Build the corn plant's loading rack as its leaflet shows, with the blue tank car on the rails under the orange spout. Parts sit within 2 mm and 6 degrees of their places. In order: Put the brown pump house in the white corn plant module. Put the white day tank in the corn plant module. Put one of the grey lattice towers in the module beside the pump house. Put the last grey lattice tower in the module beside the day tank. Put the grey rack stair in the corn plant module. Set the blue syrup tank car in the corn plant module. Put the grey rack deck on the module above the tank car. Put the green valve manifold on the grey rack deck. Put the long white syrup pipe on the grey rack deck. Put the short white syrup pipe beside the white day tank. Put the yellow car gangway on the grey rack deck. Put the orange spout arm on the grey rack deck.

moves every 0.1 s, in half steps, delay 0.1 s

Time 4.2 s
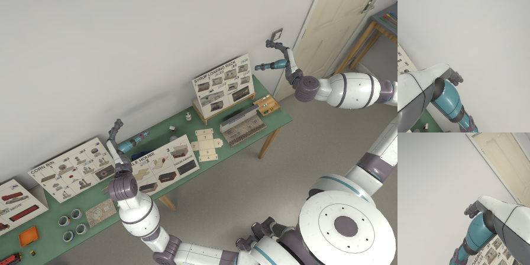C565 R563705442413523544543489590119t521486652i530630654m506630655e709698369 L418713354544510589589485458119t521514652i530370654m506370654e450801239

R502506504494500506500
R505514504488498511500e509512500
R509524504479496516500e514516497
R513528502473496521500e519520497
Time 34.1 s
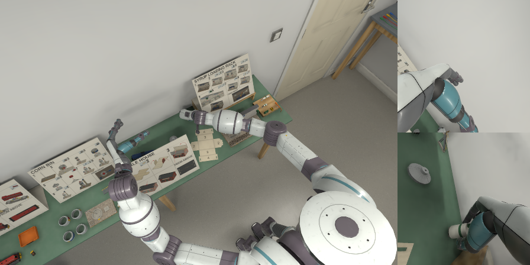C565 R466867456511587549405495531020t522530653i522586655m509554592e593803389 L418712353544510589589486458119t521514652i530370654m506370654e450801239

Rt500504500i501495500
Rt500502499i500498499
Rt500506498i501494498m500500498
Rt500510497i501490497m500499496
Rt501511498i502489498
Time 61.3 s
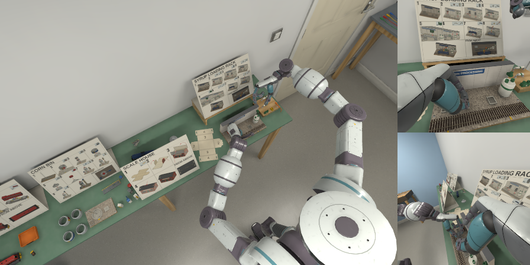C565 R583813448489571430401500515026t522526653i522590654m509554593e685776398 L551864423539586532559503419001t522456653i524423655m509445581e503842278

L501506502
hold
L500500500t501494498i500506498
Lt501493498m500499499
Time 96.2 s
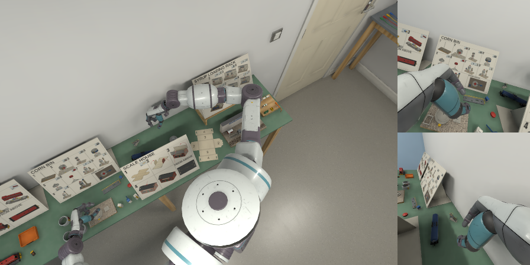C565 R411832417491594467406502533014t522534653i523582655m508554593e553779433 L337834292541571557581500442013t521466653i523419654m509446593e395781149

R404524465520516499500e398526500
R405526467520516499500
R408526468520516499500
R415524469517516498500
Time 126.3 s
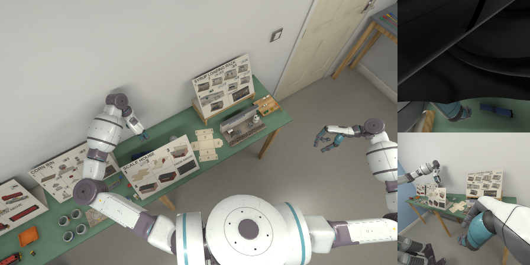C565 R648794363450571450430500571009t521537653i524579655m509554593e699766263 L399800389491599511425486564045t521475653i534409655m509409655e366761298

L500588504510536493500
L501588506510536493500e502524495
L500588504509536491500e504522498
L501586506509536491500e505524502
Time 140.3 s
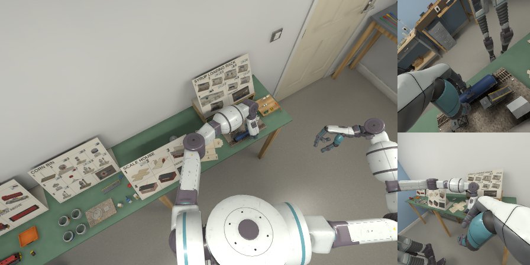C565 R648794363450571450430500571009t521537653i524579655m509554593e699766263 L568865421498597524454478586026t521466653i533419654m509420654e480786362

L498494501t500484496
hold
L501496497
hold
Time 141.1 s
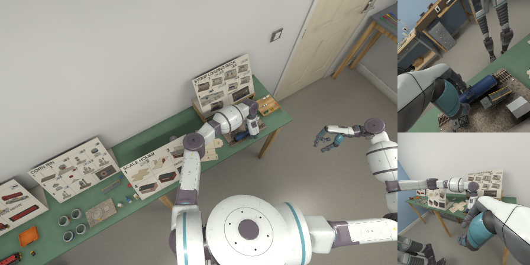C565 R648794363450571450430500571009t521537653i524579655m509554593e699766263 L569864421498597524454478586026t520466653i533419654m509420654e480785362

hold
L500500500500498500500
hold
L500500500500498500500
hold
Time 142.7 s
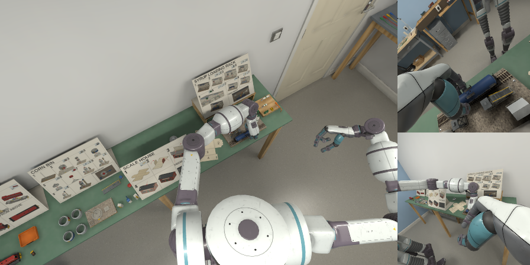C565 R648793363450571450430500571009t521537653i524579655m509554593e699766263 L569865421498597524452478585026t521466653i533419654m509420654e479786362

hold
L501502497
Le497494504
L502502499499498498500
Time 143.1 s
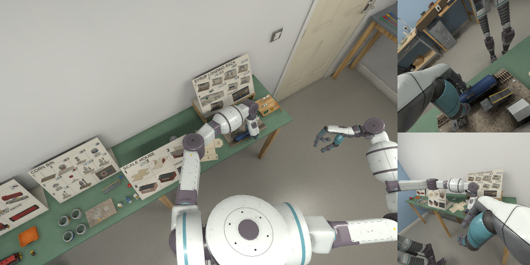C565 R648793363450571450430500571009t521537653i524579655m509554593e699766263 L569865421498597524452478585026t521466653i533419654m509420654e479786362

L500500500494498497500
L497500504491500496500
L498502505490500494500
L498502505490500494500
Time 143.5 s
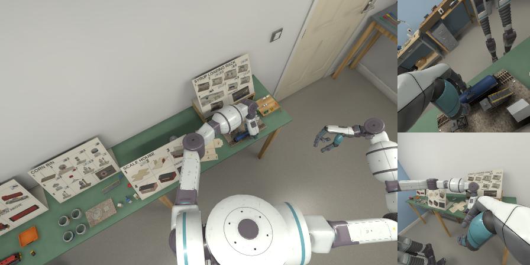C565 R648793364450571450430500571009t521537653i524579655m509554593e699766263 L568865421501598520451483586026t520467653i533420654m509420654e480786362

L497500504490500494500
L497500504491500496500
L499500503494500497500
L501500502497500499500
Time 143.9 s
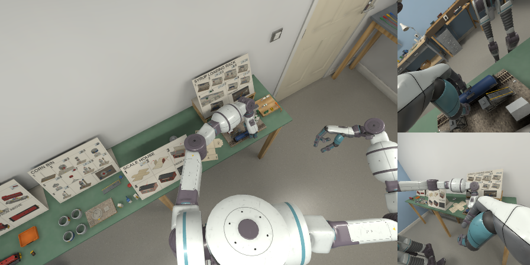C565 R648794363450571450430500571009t521537653i524579655m509554593e699766263 L568865421504599514451490587026t521467653i533420654m509420654e482788362

hold
hold
hold
hold
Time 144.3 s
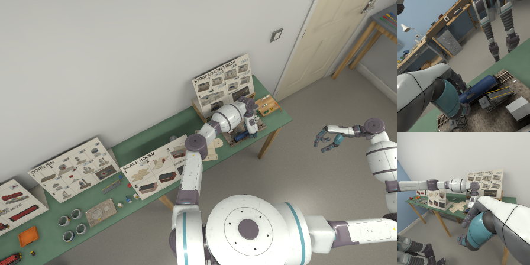C565 R648793363450571450430500571009t521537653i524579655m509554593e699766263 L568865422504599514451490587026t521467653i533420654m509420654e483788362

Lt501491499i500504499m500504499
Lt500501500i500501500m500501500
Li500499500m500499500
hold
Lt500500499i500499500m500499500
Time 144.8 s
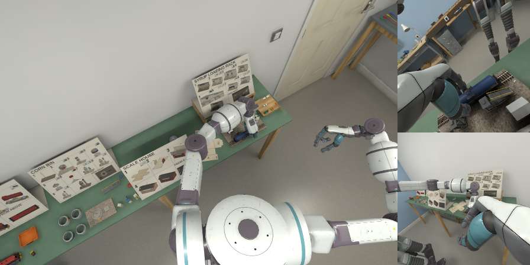C565 R648793363450571450430500571009t521537653i524579655m509554593e699766263 L568865422504599514451490587030t520469653i533419654m509419654e483788362

Li500498500m500498500
Lt500504500i500495500m500494500
Lt501505501i500494500m500494500
Lt501503501i500496500
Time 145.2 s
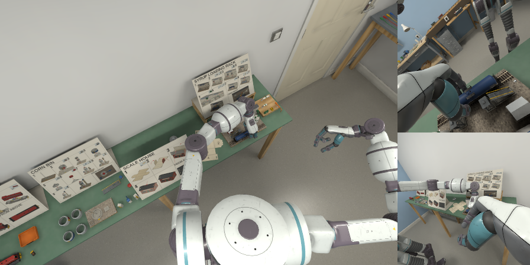C565 R648793363450571450430500571009t521537653i524579655m509554593e699766263 L568865422504599514451490587035t520471653i533415654m509415654e483788362

hold
Lt500499500
hold
L499494498
L498482496
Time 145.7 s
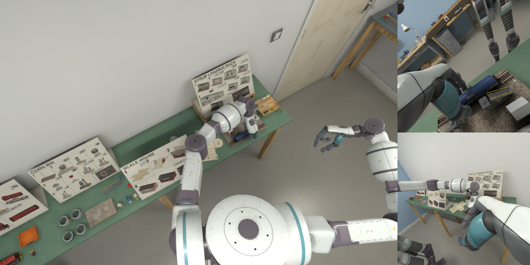C565 R648793363450571450430500571009t521537653i524579655m509554593e699766263 L568865422504599514451490587040t521472653i533413654m509412654e483788362

L497468495
L497458495
L499456494e485476506
L499460494
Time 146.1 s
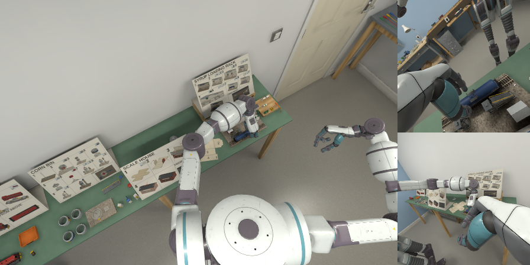C565 R648793363450571450430500571009t521537653i524579655m509554593e699766263 L568857420504599514451490586040t521472653i533413654m509412654e479784363

L500472496
hold
hold
hold
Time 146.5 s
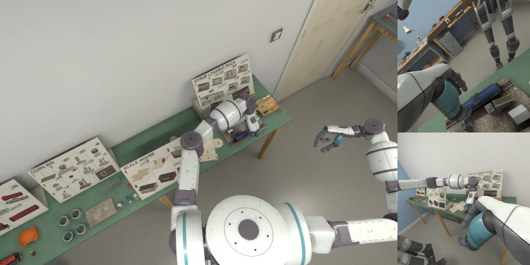C565 R648794363450571450430500571009t521537653i524579655m509554593e699766263 L568854420504599514451490587040t521472653i533413654m509412654e477783363

hold
Li500499500
Lt500504501i500493502m500505497
Lt500517502i497480503m498520484
L500500500t500527502i495468501m499532461
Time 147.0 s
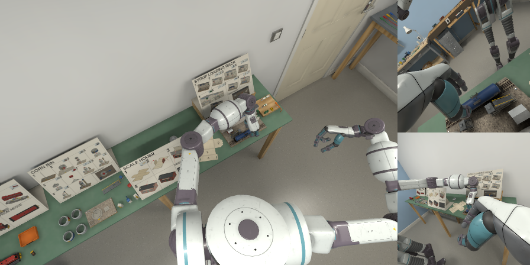C565 R648793363450571450430500571009t521537653i524579655m509554593e699766263 L568854420504599514451490587042t521474654i533408656m509415653e477782363

Lt500535498i492468497m500527450
Lt501526496i491478495m501513461
Lm501501479
Lm500500491
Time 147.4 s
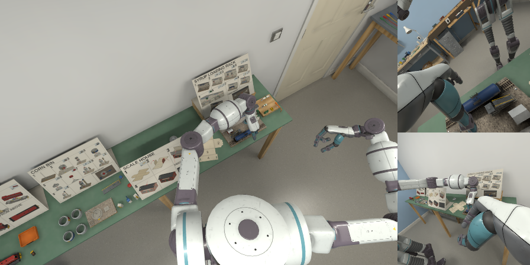C565 R648793363450571450430500571009t521537653i524579655m509554593e699766263 L568854420504599514451490587083t522512652i523371653m508446598e477782363

Lm500500495
hold
hold
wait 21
L484488495500496500500t500495502i500505502
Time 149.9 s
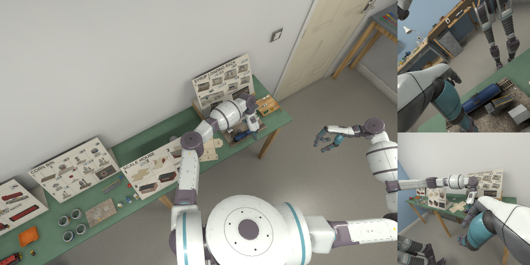C565 R648793363450571450430500571009t521537653i524579655m509554593e699766263 L568854420504599514451490587085t522513652i522370653m508446593e477782363

L466474487500488500500t500491501i500511502
L440458482498480501500t500488501i500514502
L426448476497476499500t500488500i500513500e387480497
L415438473497472499500t499489500i499511500e374474490
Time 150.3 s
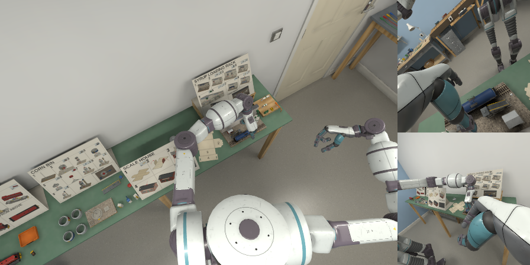C565 R648794364450571450430500571009t521537653i524579655m509554593e699766263 L562849417502599514445490583071t522505653i522381655m508446593e467782363

L411434470497470499500t499489500i499510500e373472484
L411434470496470500500t500489500i500510500e379474477
L411434470496470500500t500489500i500511500e385474471
L411434470496470500500t500489500i500511500e389472467
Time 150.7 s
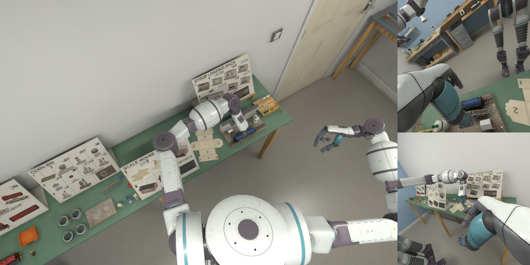C565 R648793363450571450430500571009t521537653i524579655m509554593e699766263 L544836412499599513429490570050t521491653i521395655m508446593e441776360

L410432471496470500500t500490500i500511500e393468462
L410434471496470500500t500490500i501511500e398468457
L411434470496470500500t500491500i501511500e402466453
L411434470496470500500t500491500i501512500
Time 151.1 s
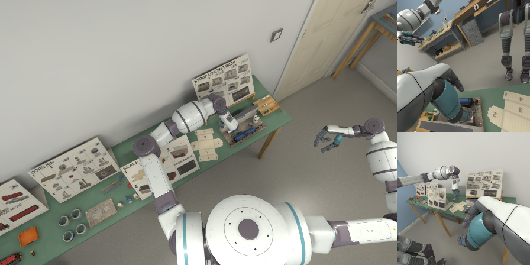C565 R648793363450571450430500571009t521537653i524579655m509554593e699766262 L524821405496599511414491551029t521477653i522410655m508446593e414767350

L411436470496470502500t500491500i501511500
L411436473498470501500t500490500
L410436471497470499500t500490500i501506500e416464436
L406444469496468500500t500500499i500502500e417466431
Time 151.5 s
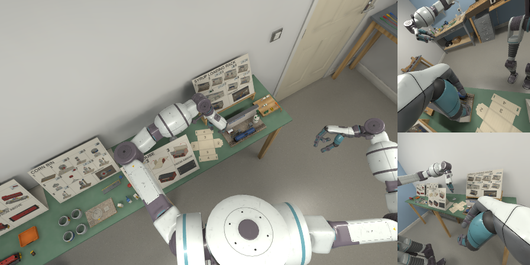C565 R648794363450571450430500571009t521537653i524579655m509554593e699766262 L508809399494599509406491534014t521468653i523421655m508446593e400763341

L403446468496468500500t500495498i501509498m500500498e419470425
L401456467496468500500t500499500i500502500m501500500e422478419
L399460468497466499500e424480414
L399464468497466499500t500499501m500500501e427480407
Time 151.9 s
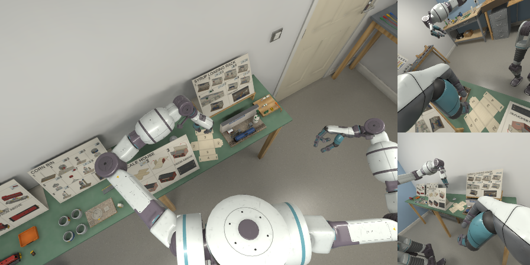C565 R648794363450571450430500571009t521537653i524579655m509554593e699766263 L488798392492600505401492512005t521462652i524428654m508446592e383757325

L398470466497466499500e433484404
L396464467497464499500t501494498i501506498m500500498e440484401
L396466467496464500500t500499500i500499500m500499500e446486400
L396468467496466500500t500499500i500501500m500500501e451488401
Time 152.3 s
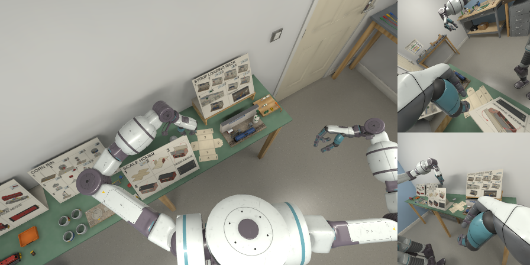C565 R648793364450571450430500571009t521537653i524579655m509554593e699766263 L467791385492600502401493487004t521460653i524427655m509446593e369753305

L396468467497466499500t500496499i500503499m500500499e458488400
L396470467497466499500t501490498i502510497m500501496e462490400
L398464466497466499500t500500501i500497501m500500501
L403470468496466500500m500500502
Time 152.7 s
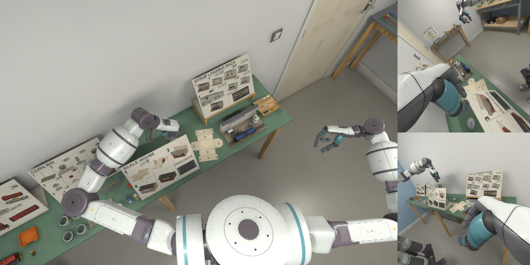C565 R648793364450571450430500571009t521537653i524579655m509554593e699766262 L446784378493600499407493464000t522455652i525432653m509446591e360751284

L411472470496470502500
L431478478498478501500
L454484486498484501500
L477492494
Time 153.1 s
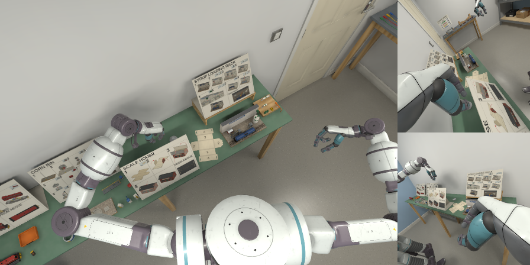C565 R648793363450571450430500571009t521537653i524579655m509554593e699766263 L428779371494600496417493445002t522458653i524425655m509446593e356750267

hold
hold
hold
hold
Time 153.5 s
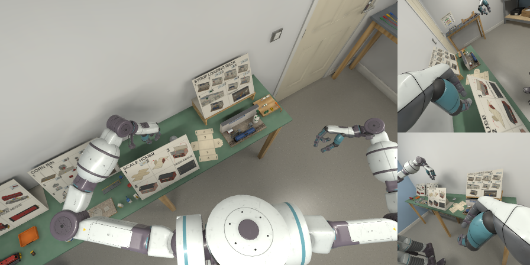C565 R648794363450571450430500571009t521537653i524579655m509554593e699766263 L425778371494600495419492443003t522458653i524425655m509446593e356750265

B500497500
B501493501
B502487501
B502481501
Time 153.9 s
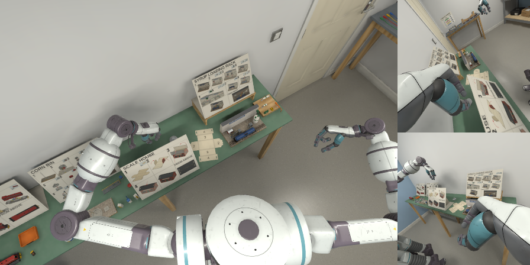C565 R649793364450571450430500571009t521537653i524579655m509554593e701766264 L426778371494600495419492442003t522458653i524425655m509446593e358750266

B503475501
B503471501
B504468502
B504465502
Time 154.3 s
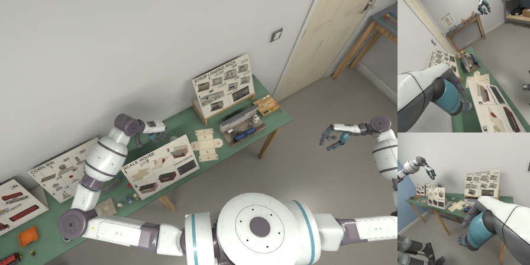C565 R658793366450571450429500571009t521537653i524579655m509554593e709766265 L435778372494600495419492442003t522458653i524425655m509446593e366750267

B504463502
B504461501
B504461502
B504462502
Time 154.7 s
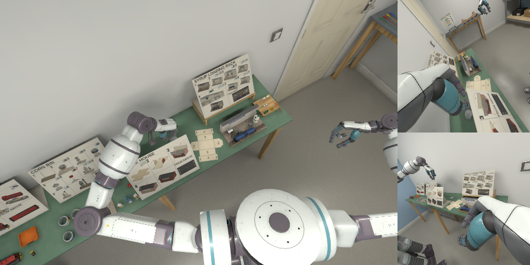C565 R672793370450571450429500570009t521537653i524579655m509554593e724766269 L449778375494600495419492442003t522458653i524425655m509446593e381750269

B504464502
B504466501
B503469502
B503473502
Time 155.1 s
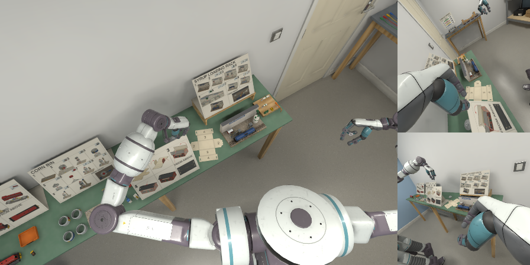C565 R687794373451571449429500570009t521537653i524579655m509554593e738766273 L464778377494600495419492441003t522458653i524425655m509446593e395750271

B502477501
B502482500
B501488500
B501494501
